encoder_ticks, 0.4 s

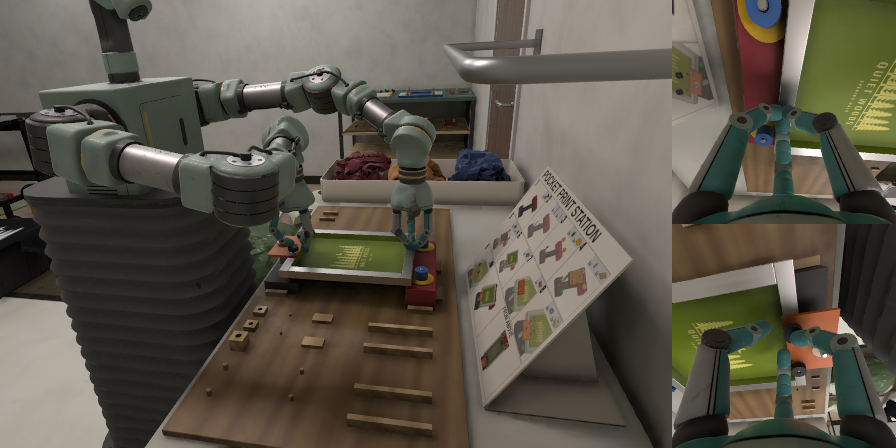R joints 81 15 -88 118 -137 114 105, 373 -3 112, 1 1 -100, -76 65 0, 29, tips 0 -26 147, 10 11 140, -23 13 146. L joints 98 2 -126 52 -83 81 -126, 624 49 97, 0 0 -100, -81 -59 0, 0, tips 0 4 146, 5 -5 146, -5 -5 146. Torso joints 327. Base. Camera 661 -829 521, -21 90 -39, 98 21 -6
2969,2222,1048,3391,494,3348,3241,29,0,-26,147,10,11,140,-23,13,146,3162,2068,614,2634,1105,2967,616,0,0,4,146,5,-5,146,-5,-5,146,327,0,0,2048

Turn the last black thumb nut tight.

2999,2221,1001,3387,543,3289,2979,28,0,-18,147,23,13,146,-17,10,147,3158,2067,613,2629,1105,2967,613,23,0,-16,134,-19,10,127,19,10,127,326,0,0,2048
